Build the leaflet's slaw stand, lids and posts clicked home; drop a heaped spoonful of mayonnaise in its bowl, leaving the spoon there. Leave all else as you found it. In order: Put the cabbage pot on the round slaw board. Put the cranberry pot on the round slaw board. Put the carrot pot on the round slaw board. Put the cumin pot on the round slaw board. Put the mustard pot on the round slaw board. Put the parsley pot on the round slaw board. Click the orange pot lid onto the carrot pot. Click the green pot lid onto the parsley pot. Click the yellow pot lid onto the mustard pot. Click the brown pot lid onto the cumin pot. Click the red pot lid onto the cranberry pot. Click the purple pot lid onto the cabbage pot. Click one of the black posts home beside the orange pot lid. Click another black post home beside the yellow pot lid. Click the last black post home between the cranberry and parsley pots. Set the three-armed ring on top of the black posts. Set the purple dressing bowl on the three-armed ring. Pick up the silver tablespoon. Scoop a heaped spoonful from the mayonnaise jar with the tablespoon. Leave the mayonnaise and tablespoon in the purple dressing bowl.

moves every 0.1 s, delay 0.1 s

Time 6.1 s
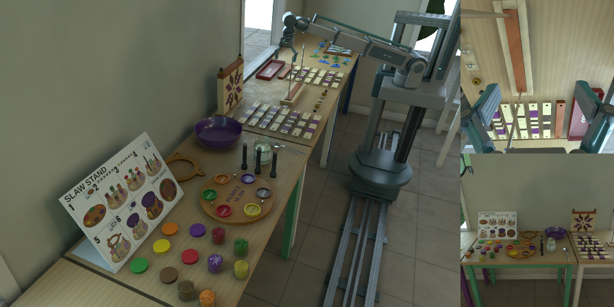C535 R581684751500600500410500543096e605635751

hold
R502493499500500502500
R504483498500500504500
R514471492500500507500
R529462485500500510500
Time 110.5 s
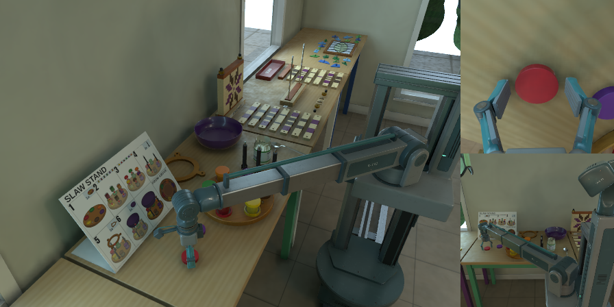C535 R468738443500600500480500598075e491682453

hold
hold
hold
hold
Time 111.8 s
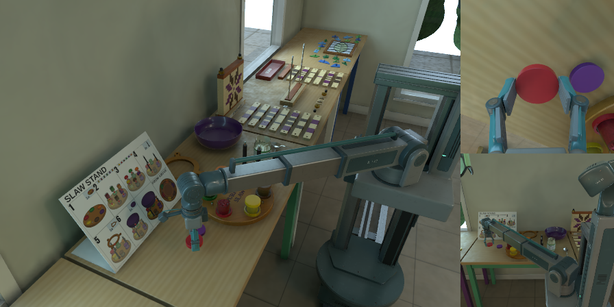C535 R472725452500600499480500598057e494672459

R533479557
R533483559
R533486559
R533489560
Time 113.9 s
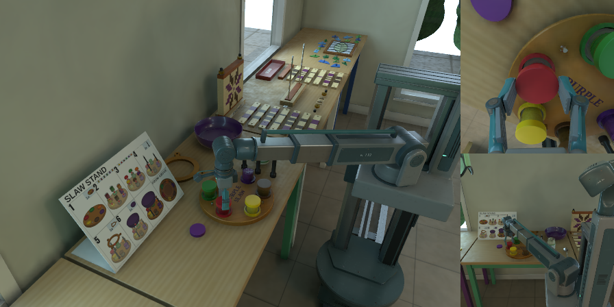C535 R495722492499600500480500598057e519668497

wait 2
R500506500
R500501500500500499514
R500500500
hold
R500499500500500500500
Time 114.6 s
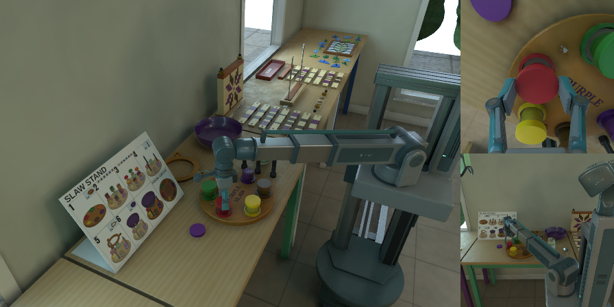C535 R495722492500600500480500598065e519668498

R500498500
hold
hold
hold
hold
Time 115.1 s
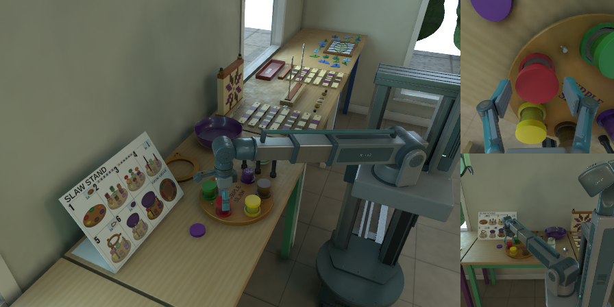C535 R495722492500600500480500598071e519668498

R499493500500499500500
R497485497500498500500
R487481489500494500500
R475484478500490500500
R463494469500486500500
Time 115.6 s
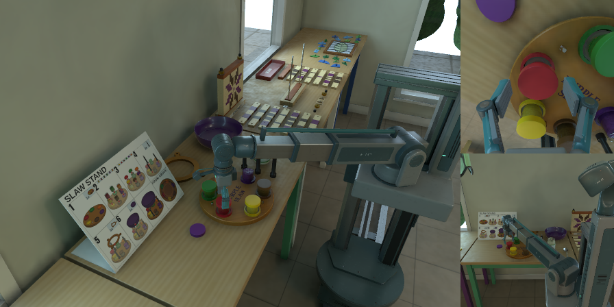C535 R493718490500600500477500597071e516664495

R457505464500485500505
R456514463500485500500
R458519464500485500500
R466521470500487500500
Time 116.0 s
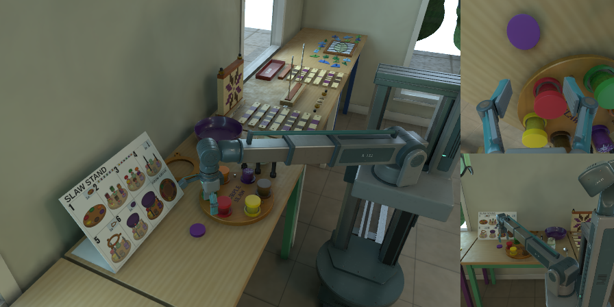C535 R482718481500600500463500593071e506665487

R475520479500490500500
R485514488500494500500
hold
hold
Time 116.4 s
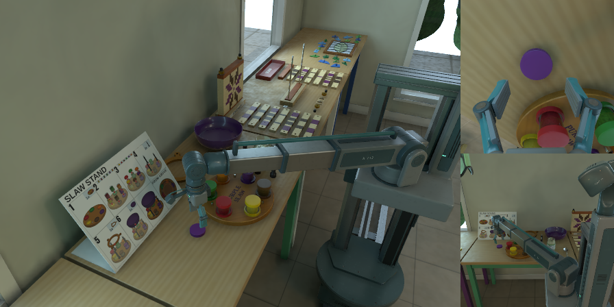C535 R472725473500600500452500588076e495670479

hold
hold
R500512500
R500524500
R500536500
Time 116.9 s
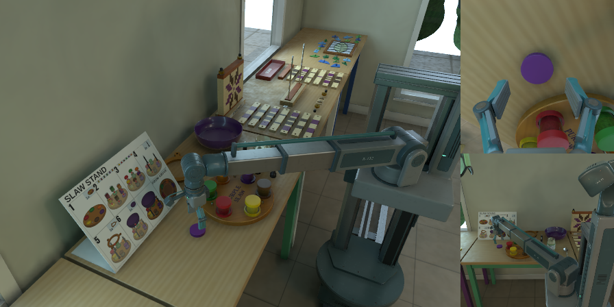C535 R471727472500600500451500587076e495673479

R500538500
R500528500
R500516500
hold
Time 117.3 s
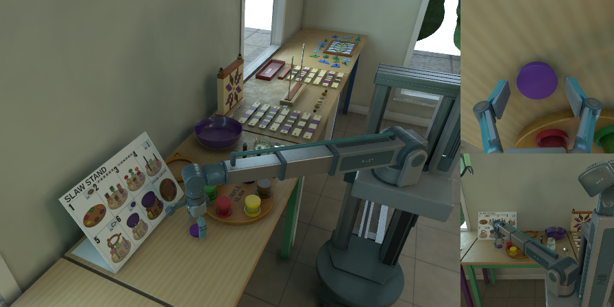C535 R471737472500600500451500587076e495680479

hold
hold
hold
R501500500500500500470
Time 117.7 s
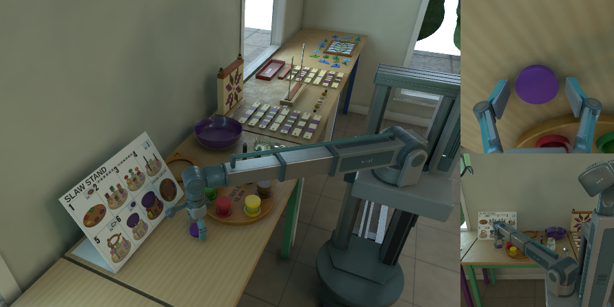C535 R471738472500600500451500587076e495682479

hold
hold
hold
hold
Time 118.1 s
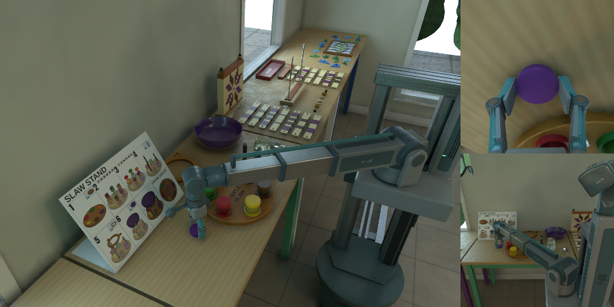C535 R472738472500600500451500587057e496682479

hold
hold
hold
R500490500
R500479501
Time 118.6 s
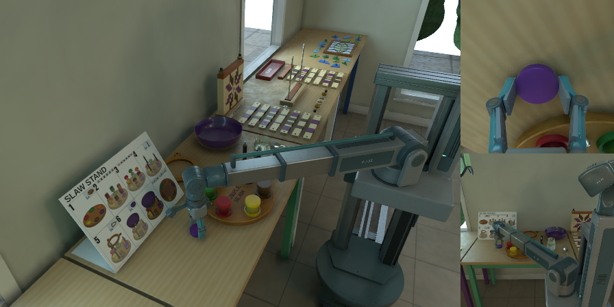C535 R472738472500600500451500587056e496682479

R503462504
R507450510
R514445520
R521447530
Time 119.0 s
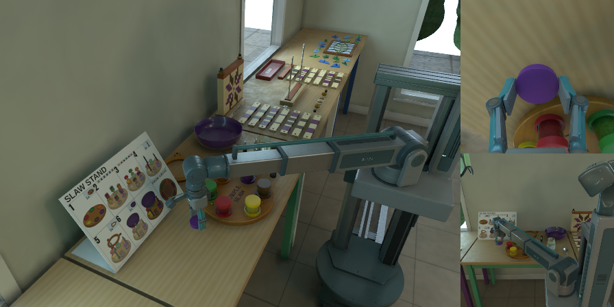C535 R473724475500600500451500587056e497669482

R529458540
R534470548
R538484553
R540494556
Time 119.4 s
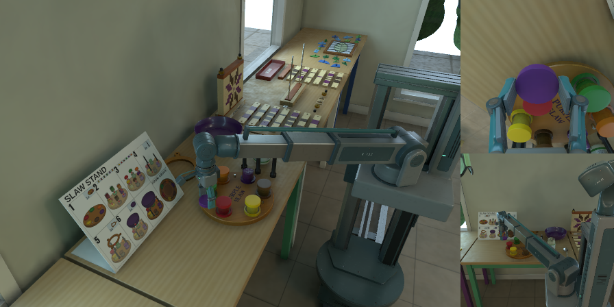C535 R482713487500600500451500587056e504661491

R540500556
R541503557
R541505557
R541506557
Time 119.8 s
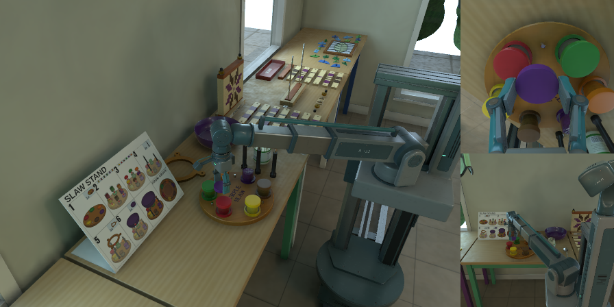C535 R495712505500600499451500587056e517660507

R541506557
R541506557
R540506556
R539506554
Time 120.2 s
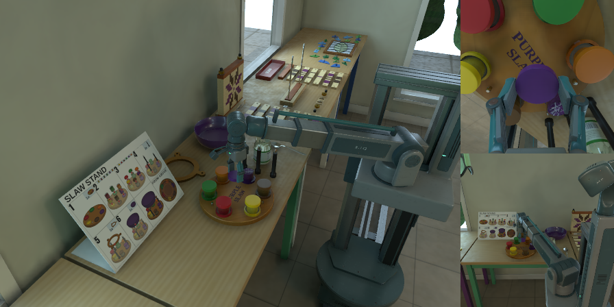C535 R509715526500600499451500587056e534662526

R534505547
R527504537
R517503523
R508501512
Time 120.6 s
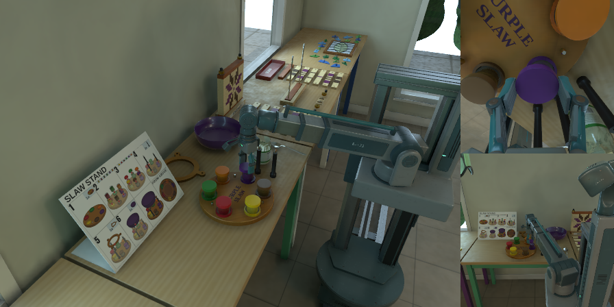C535 R519716539500600500451500587056e543664537

hold
hold
hold
hold
R500507500
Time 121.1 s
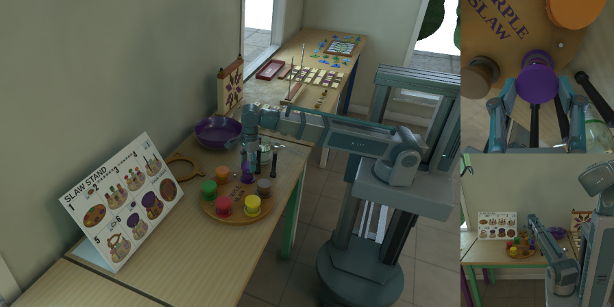C535 R519716540500600500451500587056e544664538

R500513500
R500517500
R500518500
R500517500
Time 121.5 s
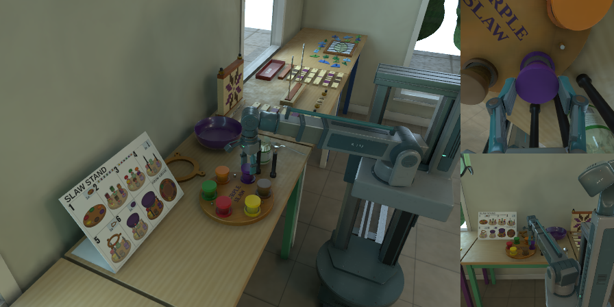C535 R519721540500600500451500587056e544668538

R500516500
R500512500
R500512500
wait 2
R500506500
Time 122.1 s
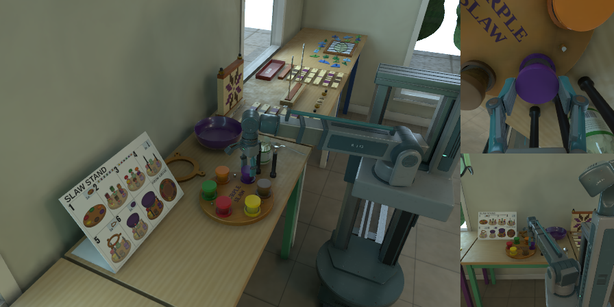C535 R519722540500600500451500587057e544669538

R500501500500500499514
R500500500
hold
hold
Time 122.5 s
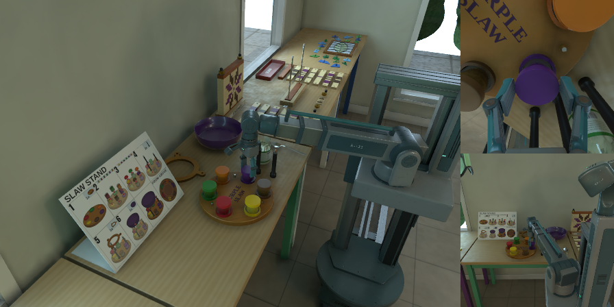C535 R519723540500600500452500587071e544669538

R500498500
hold
R500499500
hold
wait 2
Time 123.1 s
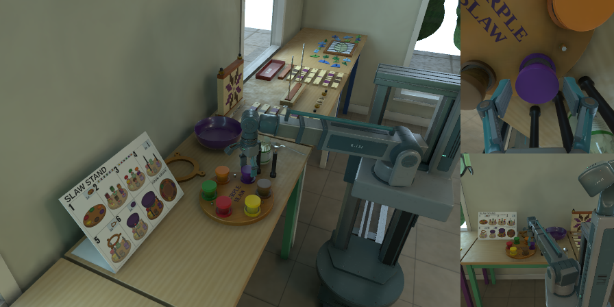C535 R519722540500600500451500587071e544669538

R500490500
R500478501
R499460505
R499448511500500500491
R497444524
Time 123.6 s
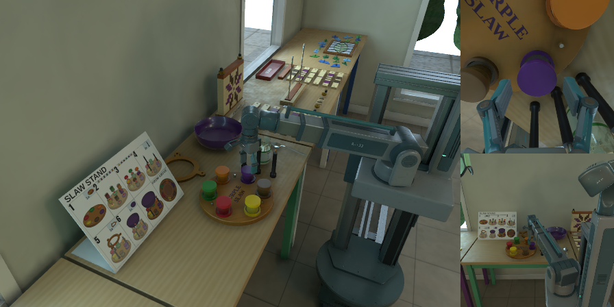C535 R519716540500600500451500587071e544664538

R497448537500500500465
R495461551
R494476560
R495492556
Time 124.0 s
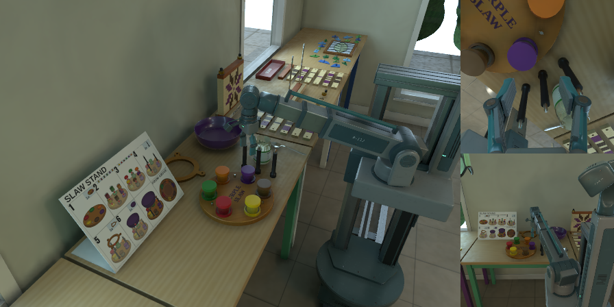C535 R518699553500600500451500587048e541648551

R496502545
R498505528
hold
hold
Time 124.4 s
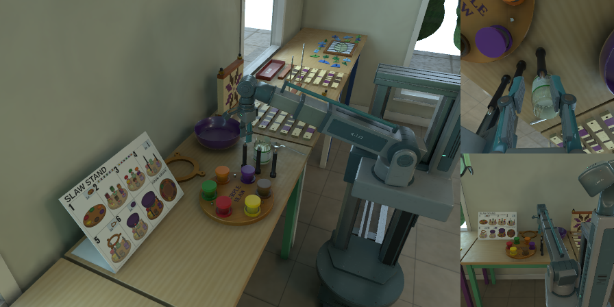C535 R517698566500600499452501587036e540648560

hold
hold
R500508500
R500518500
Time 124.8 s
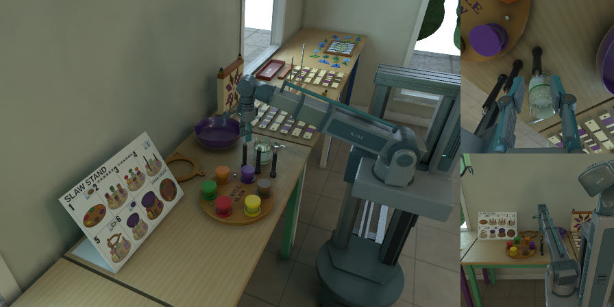C535 R517699567500600500451500587036e540649561

R500533500
R500544500
R500551500
R500552500
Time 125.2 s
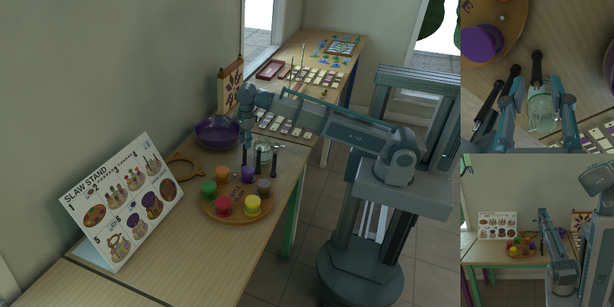C535 R517709567500600500452500587036e540656561

R500547500
R500538500
R500524499
hold
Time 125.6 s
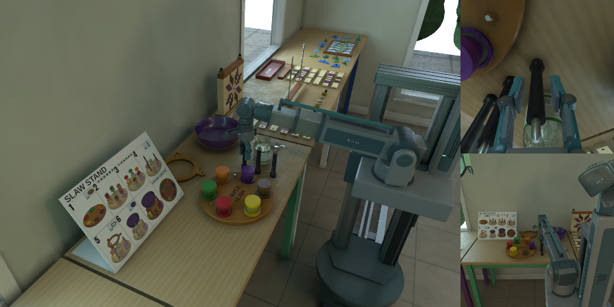C535 R517724567500600500452500587036e541671561

hold
R500501500
hold
hold
R500500500500500500472
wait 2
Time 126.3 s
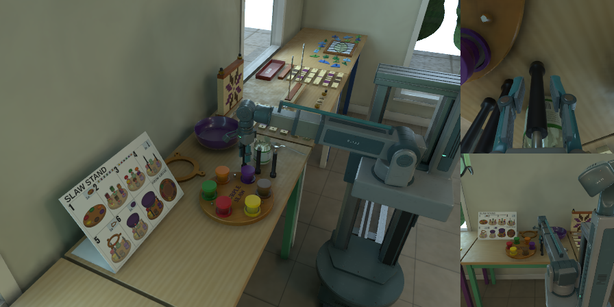C535 R517725567500600500452500587036e541671561

hold
hold
hold
hold
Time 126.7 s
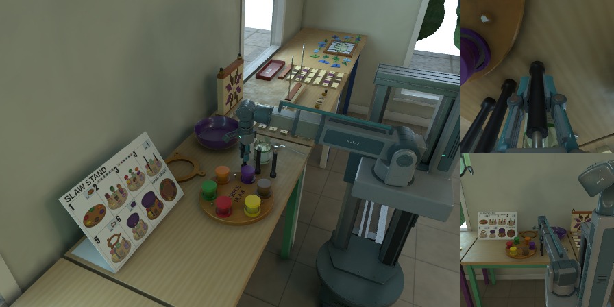C535 R517725567500600500452500587017e541671561

hold
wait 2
R499489498500502500500
R497478494500506500500
R491465482500512500500
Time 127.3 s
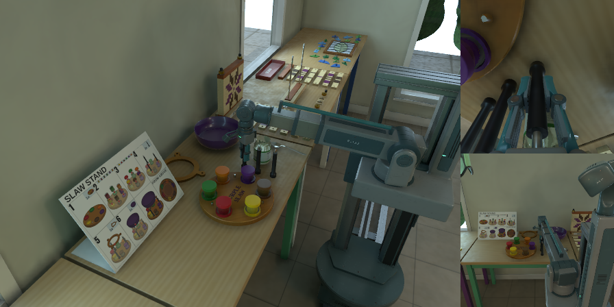C535 R517725567500600500452500588017e541671561

R485458468500519500500
R479455456500523500500
R476458450500525500500
R477465453500522500500
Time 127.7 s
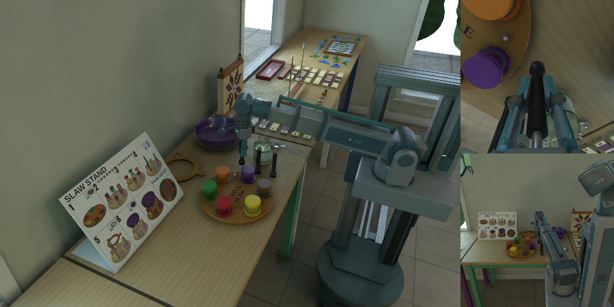C535 R513713559500600500468500595017e537661554

R481473461499518500500
R488483475499512500500
R494492487
hold
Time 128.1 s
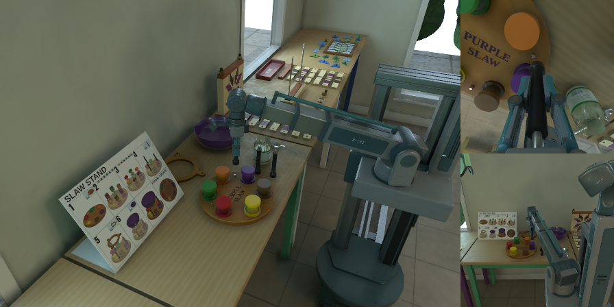C535 R506702545500600500490500599017e530652542

hold
R500500499
hold
R500506500
R500516500
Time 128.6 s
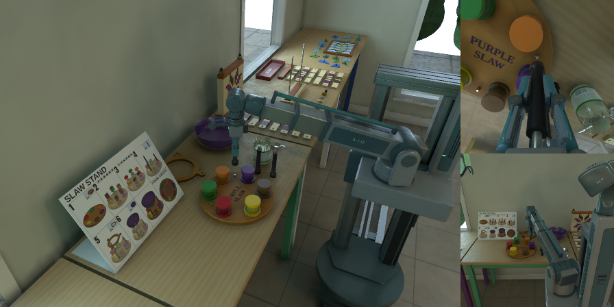C535 R506702544500600500491500600017e530652542

R500528500
R500538500
R500540500
R500537500
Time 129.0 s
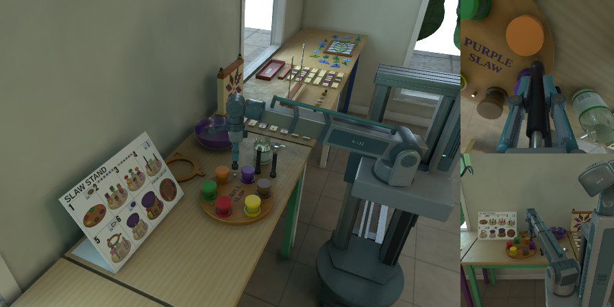C535 R506711544500600500491500600017e530661542

R500531500
R500525500
R500519500
R500513500
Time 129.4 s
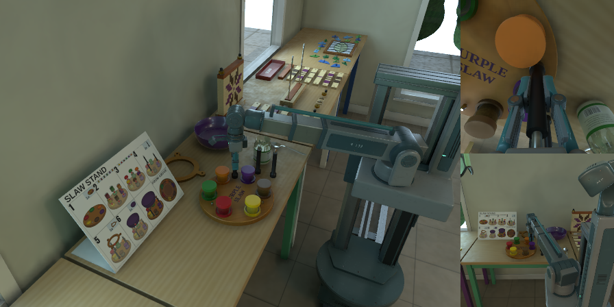C535 R506720544500600500491500600017e530667542

hold
hold
R500506500
R500500500
R500499500
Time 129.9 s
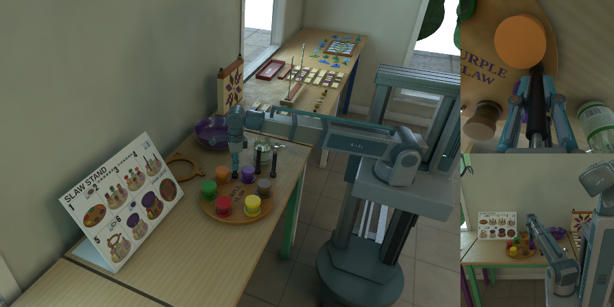C535 R506720544500600500491500600017e530667542

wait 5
R500498500
hold
hold
R500498500500500500517
hold
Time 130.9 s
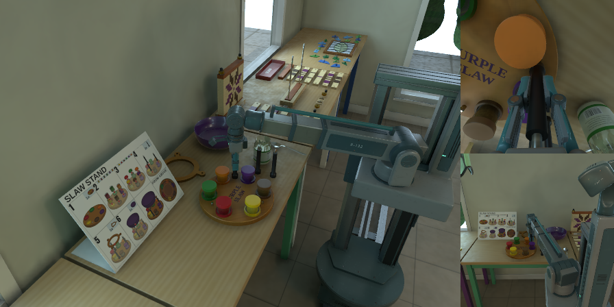C535 R506720544500600500491500600017e531667542

hold
hold
hold
hold
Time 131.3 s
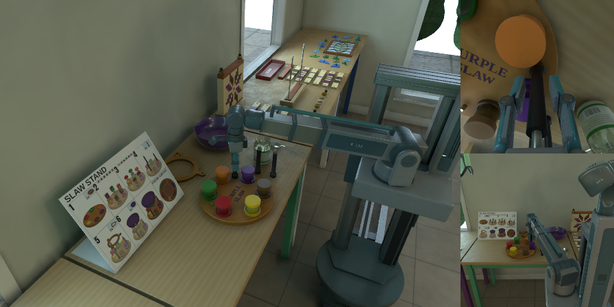C535 R506720544500600500491500600034e530666542

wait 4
R500501500
hold
hold
hold
R500491500
R500480500
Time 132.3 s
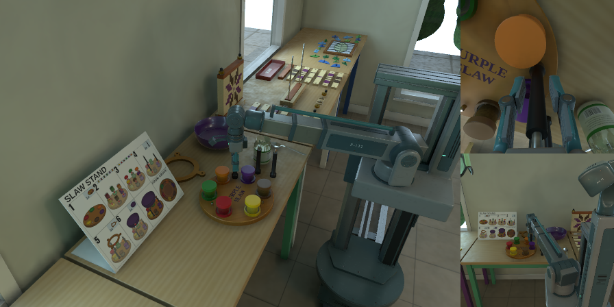C535 R506720544500600500491500600034e530666542

R500463500
R500449500
R500440500500496500500
R502437501500492500500
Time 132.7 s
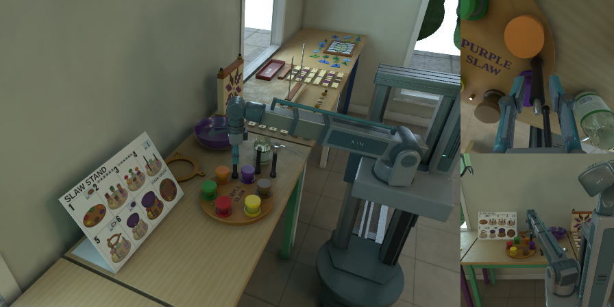C535 R506708544500600500491500600034e530659542

R511444506500486500500
R522455512500482500503
R535479520500478500503
R543501525500477500500
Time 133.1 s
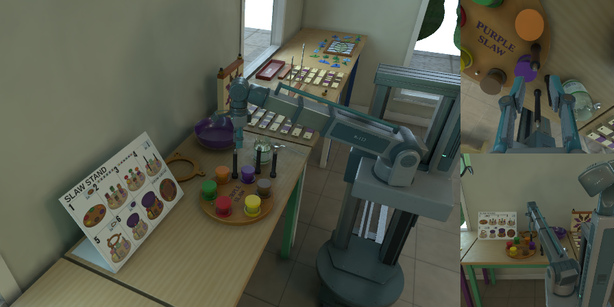C535 R511690547500600500473500596037e535641544

R548517528500476500500
R548523527501477499500
R542521524501480499500
R533517519501485500500
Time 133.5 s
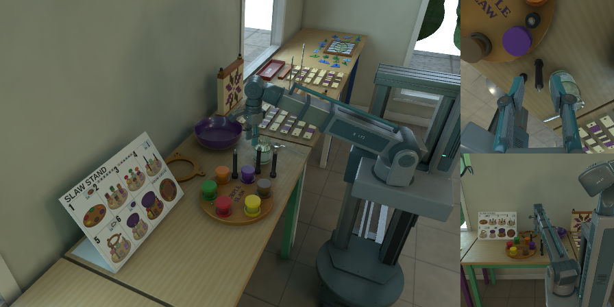C535 R526696556500600500449500586037e549647551

R521511512500490500500
hold
hold
hold
